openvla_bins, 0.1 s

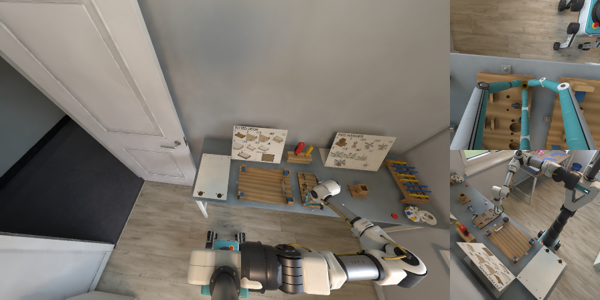R 583 380 1073, 1 57 82, -85 -43 31, 15, tips 0 -14 198, 12 7 198, -11 7 198. Base. Camera 1984, -1 -57 -82

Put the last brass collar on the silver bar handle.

128 126 126 128 128 128 0 128 128 128 128 128 128 128 128 128 128 128 128
